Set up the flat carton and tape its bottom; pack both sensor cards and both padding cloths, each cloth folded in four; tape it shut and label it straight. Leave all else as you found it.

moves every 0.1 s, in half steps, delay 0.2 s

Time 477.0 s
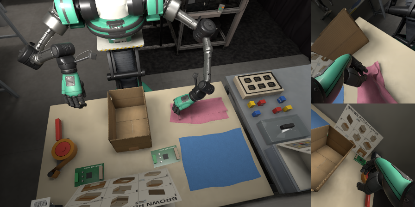C559 R420666353500600500516500401033t515522624i521571625m504571625r488571622l473574609e347656409 L532715370499600500599501517006t513464623i523444627m502443626r487443621l472441609e564650452

L500510500t501514500i499483499m501486499l500486500
L500512500t501512500i499485498m500488499r500489500l500487500
L500512500i500491499r500491500
L500512500t501503501i499497499m501497500
L500512500
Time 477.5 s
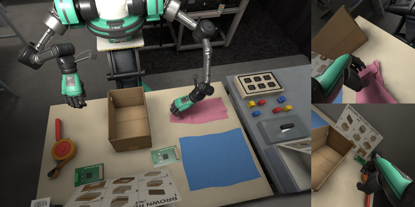C559 R420666353500600500516500401033t515522624i521571625m504571625r488571622l473574609e347656409 L532718370500600500598500517037t514479624i522427626m503427625r487430621l472425609e564651451

L500514500
L502512501
L500510503
L500508500
L500506500
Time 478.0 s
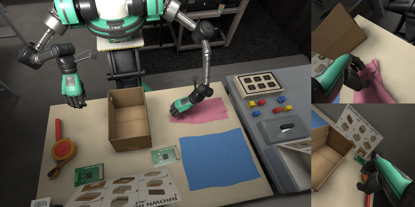C559 R420666353500600500516500401033t515522624i521571625m504571625r488571622l473574609e347656409 L533721370500600500598500517040t515481625i521426625m504426625r487425621l472424609e563653450

hold
hold
hold
L500504500
L500508500
L499512502
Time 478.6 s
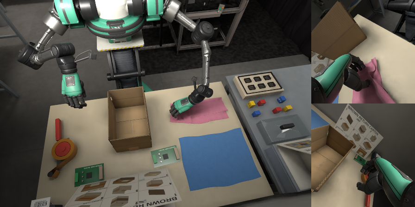C559 R420666353500600500516500401033t515522624i521571625m504571625r488571622l473574609e347656409 L533722370500600500598500517040t515481625i521426625m504426625r487425621l472424609e562653450

L499512502
L499512502
hold
L502510501t500499499
L502508501
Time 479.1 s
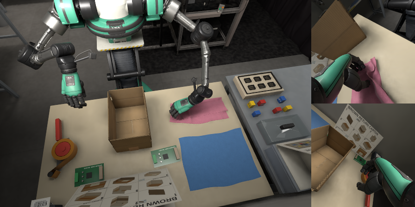C559 R420666353500600500516500401033t515522624i521571625m504571625r488571622l473574609e347656409 L532724370499600499598501517040t515482625i521427625m504427625r487425621l472424609e562654450

Li501499500
L502506501t500499500m499499501l500501500
Lt500496500i500501500m499500500r500505500l500505500
Lt501488498i500506499m500503499r500506500l500506500
Lt501480496i500510499m500505499
Lt501482495i500510498m500505499r500503500l500503500
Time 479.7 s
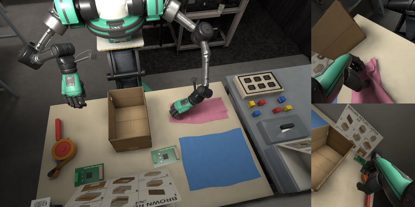C559 R420666353500600500516500401033t515522624i521571625m504571625r488571622l473574609e347656409 L532724370499600500598501517038t515480624i521427625m504427625r487426621l472425609e562654450

L502506501t501487497i500509499m500505500r500504500l500503500
Lt500498500i500504500r500505500l500505500
Lt499505503i500500501
L502506501t499507503i500499501m500501501r500505500l500504500
Lt499506502i500498501l500503500
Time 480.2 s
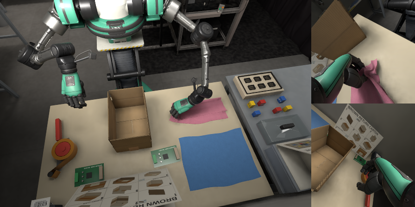C559 R420666353500600500516500401033t515522624i521571625m504571625r488571622l473574609e347656409 L532724370499600500598501517008t517459620i521438623m504434624r487434621l472432609e562654450

Lt500505501r500503500l500503500
Lt500504501i500497501r500501500l500501500
Lt500506501i500495501m500497501r500496500l500496500
Lt500508501i500492501m500495501r500492500l500492500
Lt500508501m500495501r500492500l500492500
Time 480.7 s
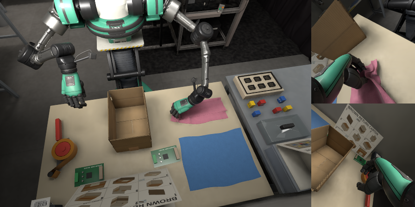C559 R420666353500600500516500401033t515522624i521571625m504571625r488571622l473574609e347656409 L532724370499600500599501517015t515467623i521438624m504436624r487439621l473437609e562654450

Lt500507501i500492501m500495501
Lt500504501i500494502r500499500l500499500
Lm500497502
L502506501t500499500m500498501r500502500l500503500
Lt500492499i501500500m500501500r500505500l500504500
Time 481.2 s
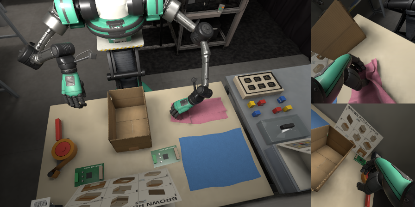C559 R420666353500600500516500401033t515522624i521571625m504571625r488571622l473574609e347656409 L532724370499600500598501517029t515476624i521432625m504431625r487430621l473429609e562654450

Lt501487497i500503499m500503499l500504500
Lt502481495i500507498m500505499
Lt502483495i499508498m500505499l500502500
Lt502483494i500510498m500506499r500502500l500502500
Lt501491497r500503500l500503500
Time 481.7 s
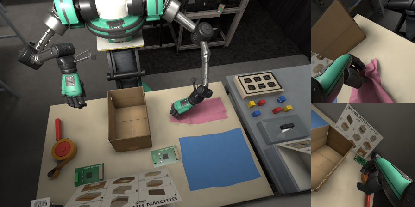C559 R420666353500600500516500401033t515522624i521571625m504571625r488571622l473574609e347656409 L532724370499600500599501517010t516460621i521437624m504435624r487435621l473433609e562654450

L503506500t500498500i500503500r500503500l500503500
Lt499502501i500502500m500501501r500503500l500503500
Lt499504502i500500501m500500501r500503500l500503500
Lt499506503i500499501
Lt499506502m500499501r500501500l500501500
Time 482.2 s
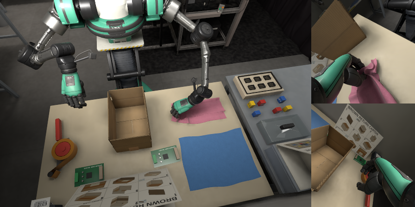C559 R420666353500600500516500401033t515522624i521571625m504571625r488571622l473574609e347656409 L532724370499600500599501517001t517456620i521440624m504439624r487439621l473437609e562654450

Lt499507502i500498501r500498500l500498500
L503506503t499508502i500497501m500498501r500497500l500496500
Lt499506502i500496501r500498500l500498500
Lt500501501i500497501r500502500l500502500
Lt500495499i500500501m500500501r500504500l500504500
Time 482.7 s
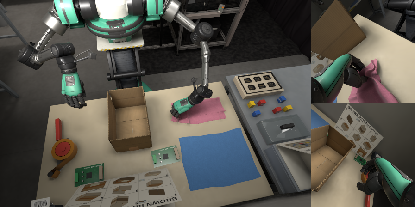C559 R420666353500600500516500401033t515522624i521571625m504571625r488571622l473574609e347656409 L532724370499600500598501517011t515465624i521440624m504439624r487438621l473436609e562654450

Lt501491498i500502500m500502500
Lt501491497i500503499l500502500
Lt501489496i500505498m500503499r500502500l500502500
Lt501493497i500504499
Lt501487495i500508498m500504499
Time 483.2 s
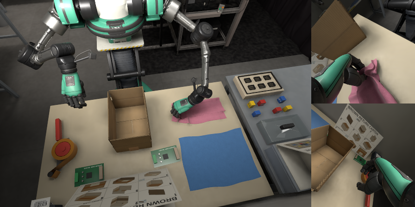C559 R420666353500600500516500401033t515522624i521571625m504571625r488571622l473574609e347656409 L532724370499600500599501517002t516458622i521442624m504441624r487442621l473440609e562654450

Lt502482492i499510497m500505499
Lt504474486i499515494m500507497
Lm500507497r500501500l500501500
Lt504472484i499518493m501508497l500502500
Lt504471483r500501500
Li500519492r500502500
Lt505470483m500508497l499501500
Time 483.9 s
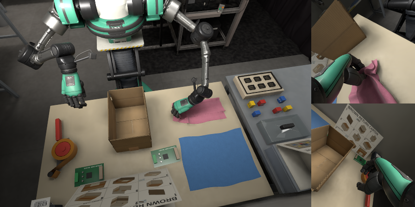C559 R420666353500600500516500401033t515522624i521571625m504571625r488571622l473574609e347656409 L532724370499600500598501517000t516456621i520442624m504444624r487444622l473442609e562654450

Li500520492
L502506501r500501500l500501500
Lm500509496r500501500l500502500
Lt503471483r500502500
hold
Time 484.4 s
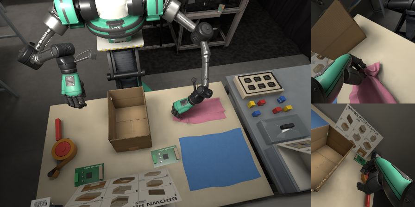C559 R420666353500600500516500401033t515522624i521571625m504571625r488571622l473574609e347656409 L532724370499600500598501517000t517454621i526443625m504444624r487446622l472444609e562654450

Lm501509496
Lt503470482
Li493519492
L500500500500500500500l500501500
L502496501
L503492503m501510496r500501500
L506482502
L504470501
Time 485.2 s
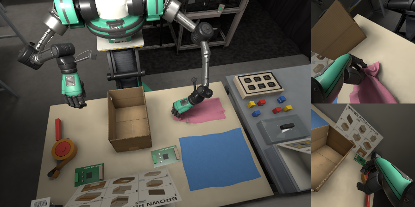C559 R420666353500600500516500401033t515522624i521571625m504571625r488571622l473574609e347657409 L533724370499600500598501517000t517452621i529444625m504445624r487448622l472446609e562654450

L506462500l500501500
L507460501
L507460501
L507462501
L507462501
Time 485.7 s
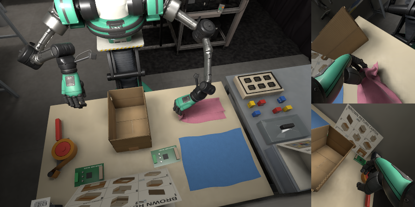C559 R420666353500600500516500401033t515522624i521571625m504571625r488571622l473574609e347656409 L534715370499600500598501517000t517452621i529444625m504445625r487449622l472447609e564651452

L507462501
L507462501
L507462501
L509462502
L509462502
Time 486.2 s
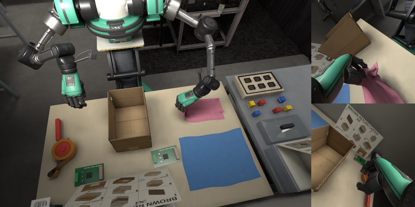C559 R420666353500600500516500401033t515522624i521571625m504571625r488571622l473574609e347656409 L536706370499600499599501517000t517452621i529444625m504445625r487449622l472447609e566648453

L509464502
L507468501
L504476501
L504482501
L503488500
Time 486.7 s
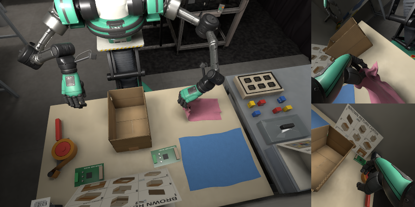C559 R420666353500600500516500401033t515522624i521571625m504571625r488571622l473574609e347656409 L538697371500600499599501517000t517452621i529444625m504445625r487449622l472447609e567645454

hold
hold
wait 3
L506490502
L515480505
L523470504
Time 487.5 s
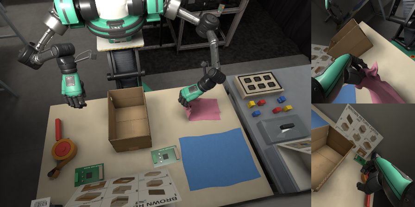C559 R420666353500600500516500401033t515522624i521571625m504571625r488571622l473574609e347656409 L539695371499600500599501517000t517452621i529444625m504445625r487449622l472447609e567644454

L527464505501500498500e506480502
L532460506
L532458506
L530460505
L530460505
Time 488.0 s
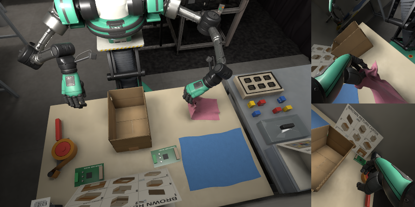C559 R420666353500600500516500401033t515522624i521571625m504571625r488571622l473574609e347656409 L544687372500600500599500517000t517452621i529444625m504445625r487449622l472447609e569641455

L530460505
L532460506
L532460506
L530458505
L529460506
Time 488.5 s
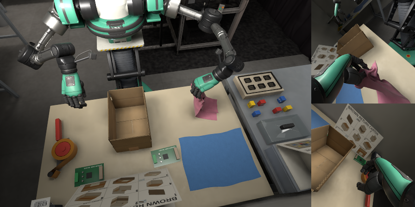C559 R420666353500600500516500401033t515522624i521571625m504571625r488571622l473574609e347656409 L552677373500600500599500517000t517452621i529444625m504445625r487449622l472447609e569638455

L530460505
L530460505
L530460505
L532462506
L532460506
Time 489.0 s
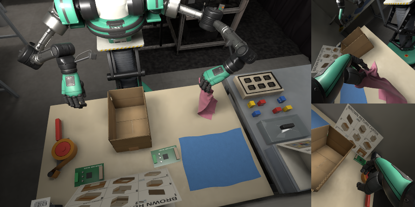C559 R420666353500600500516500401033t515522624i521571625m504571625r488571622l473574609e347656409 L560667374500600500599500517000t517452621i529444625m504445625r487449622l472447609e569635454

L529460506
L529460506
L530460505
L530460505
L527464505
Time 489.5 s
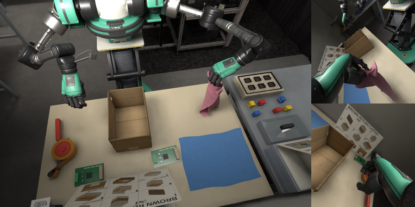C559 R420666353500600500516500401033t515522624i521571625m504571625r488571622l473574609e347656409 L569656376500600500599500517000t517452621i529444625m504445625r487449622l472447609e569632451

L524470505
L517476504
L511482502
hold
L502498501
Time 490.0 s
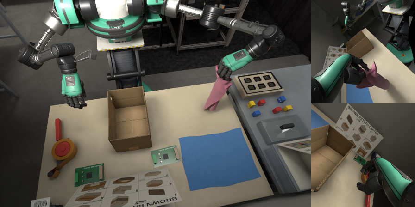C559 R420666353500600500516500401033t515522624i521571625m504571625r488571622l473574609e347656409 L575648377500600500599500517000t517452621i529444625m504445625r487449622l472447609e568628447

L502500501
hold
hold
hold
hold
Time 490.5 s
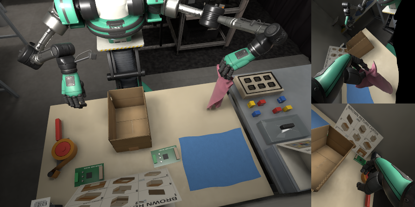C559 R420666353500600500516500401033t515522624i521571625m504571625r488571622l473574609e347656409 L576647377500600500599500517000t517452621i529444625m504445625r487449622l472447609e567627447

hold
hold
hold
hold
hold
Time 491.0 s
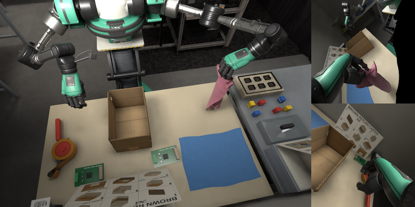C559 R420666353500600500516500401033t515522624i521571625m504571625r488571622l473574609e347656409 L576647377500600500599500517000t517452621i529444625m504445625r487449622l472447609e567627447

hold
hold
hold
hold
hold
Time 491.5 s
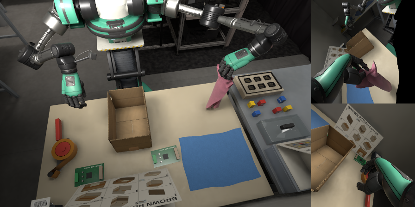C559 R420666353500600500516500401033t515522624i521571625m504571625r488571622l473574609e347656409 L576647377500600500599500517000t517452621i529444625m504445625r487449622l472447609e567627447

hold
hold
hold
hold
hold
